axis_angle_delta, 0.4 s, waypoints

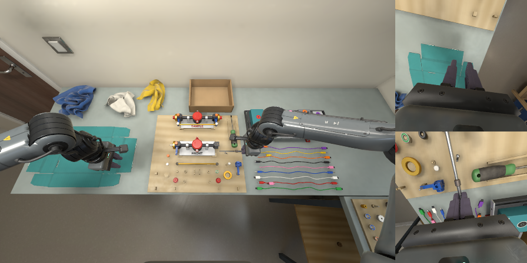R 423 -233 77, -1 0 -100, 100 0 -1, 6. L 348 331 172, 0 0 -100, -100 1 0, 23. Base. Head 0 66. Camera 219 0 769, 41 0 -91, 0 -100 0

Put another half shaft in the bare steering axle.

right position: 3.1 1.7 -0.2; rotation: -0.04 -1.00 -0.05 0.3; gripper: 0.0
left position: 0.0 0.0 0.0
base: 0.0 0.0 0.0
